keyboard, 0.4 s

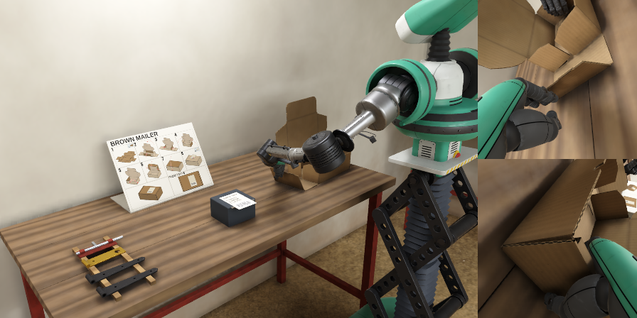R 419 691 1842, -26 89 38, -72 9 -69, 5, tips 15 36 124, 20 56 122, 4 57 124, -12 56 121, -27 57 109. L 124 649 1525, -14 95 26, -49 16 -86, 23, tips 15 -67 111, 21 -101 126, 3 -107 126, -12 -110 120, -28 -107 101. Base. Camera 1559, -1 34 94, 100 3 0

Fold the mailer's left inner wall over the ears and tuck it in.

R> x5 L> middle -2 -5 -2
